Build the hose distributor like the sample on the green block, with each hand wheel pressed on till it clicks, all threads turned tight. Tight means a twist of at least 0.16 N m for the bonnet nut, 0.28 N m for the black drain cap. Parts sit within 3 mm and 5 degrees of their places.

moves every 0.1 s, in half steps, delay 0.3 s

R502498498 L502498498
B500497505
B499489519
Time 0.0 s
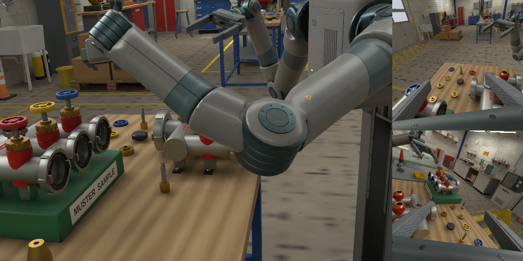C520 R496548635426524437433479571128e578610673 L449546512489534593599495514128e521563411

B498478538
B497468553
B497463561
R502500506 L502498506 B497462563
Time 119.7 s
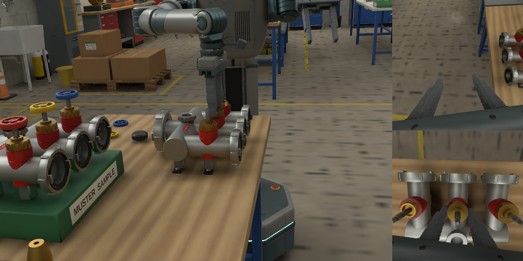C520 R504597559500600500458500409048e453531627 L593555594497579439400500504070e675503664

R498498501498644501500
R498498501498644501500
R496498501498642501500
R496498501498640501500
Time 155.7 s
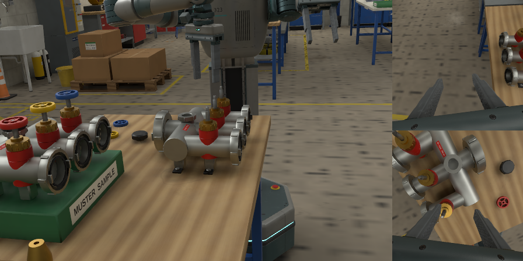C520 R497579589500600500434500575077e429522635 L593555594497579439400500504070e675502664

R371566527500508500500
R375572525500508500500
R377576525500506500500
R381580525501506502500
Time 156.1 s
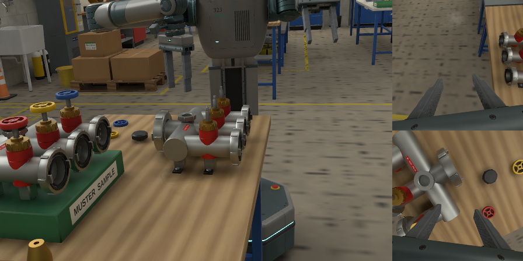C520 R474587594500600500438500578077e410528646 L593554594497579439400500504070e675502664

R389586522501506502500e440534563
R397590521501506502500
R415588517500506500500
R433582514
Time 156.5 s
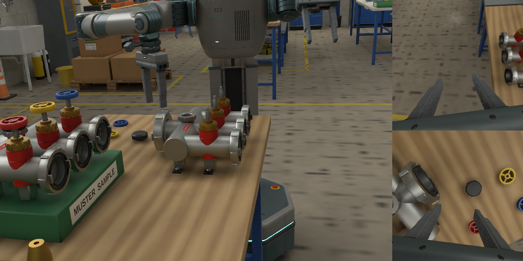C520 R454600597500600500441500581077e396535657 L593554594497579439400500504070e675502664

R457566510
R477548507
R491526504
hold
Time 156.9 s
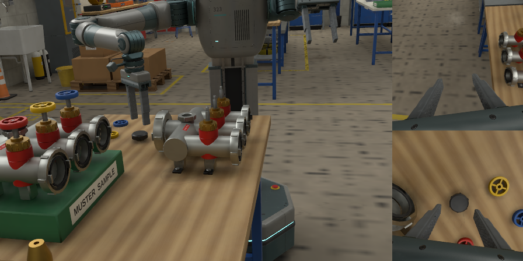C520 R440615600500600500443500582077e388541667 L593554594497579439400500504070e675502664

hold
hold
hold
hold
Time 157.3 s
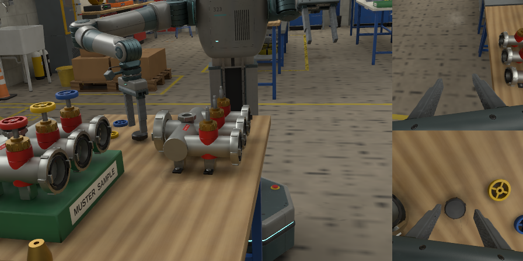C520 R438620600500600500443500582077e387543668 L593554594497579439400500504070e675502664

R503496501
R504496500
hold
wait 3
R504512499
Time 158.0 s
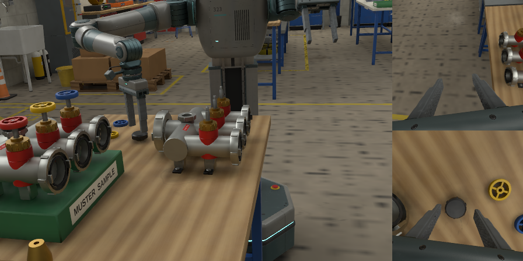C520 R438620600500600500443500582077e387543668 L593554594497579439400500504070e675502664

R505524496
R506532498
R504530499
R501524502
R501518502
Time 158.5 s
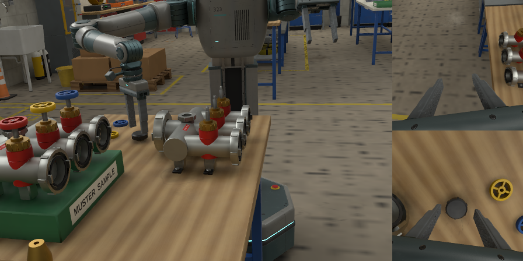C520 R439621600500600500443500582077e388544668 L593554594497579439400500504070e675502664

hold
R501504502
hold
R501498502500500500460
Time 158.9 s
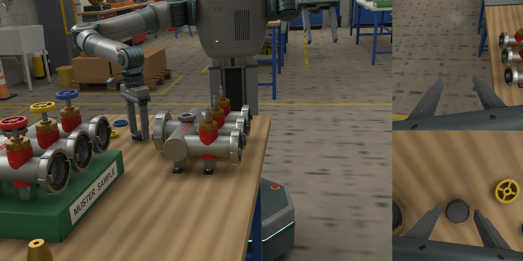C520 R439626599500600500443500582077e389546667 L593554594497579439400500504070e675502664

R501498502500500500460
R501498502500500500460
R501498502500500500490
R501498502500500500490
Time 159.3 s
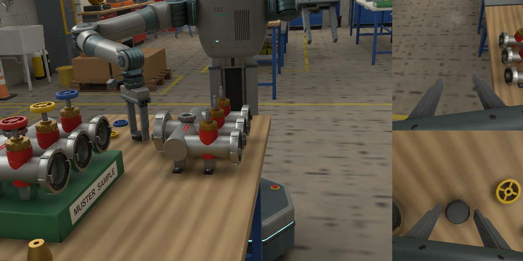C520 R439627599500600500443500582075e389547667 L593554594497579439400500504070e675502664

R501498502500500500490
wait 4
R501482502
R501462502500498500500
R504430499500486500500
R507406495500468500500
R517388487500438500500
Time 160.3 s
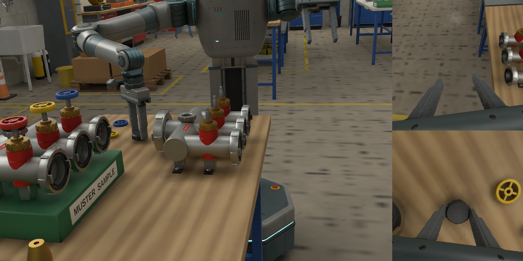C520 R439626599500600500443500582054e389547667 L593554594497579439400500504070e675502664

R528384479500410500500e519444471
R543386467500388500500
R555392458500378500500
R567406449500374500500
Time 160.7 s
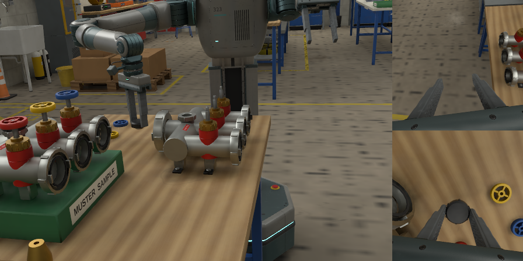C520 R440613598500600500431500572054e389541666 L593554594497579439400500504070e675502664

R576420442500374500500
R584436434500374500500
R590448428499374498500
R594464426499374498500
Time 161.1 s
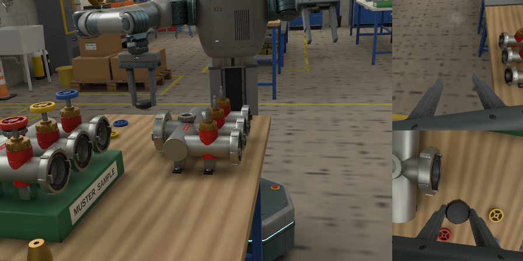C520 R448595592500600500401500514054e395532658 L593554594498579439400500504070e675502664

R594476426497378499500
R589490430497390499500
R582500435497408499500
R571512444498432501500
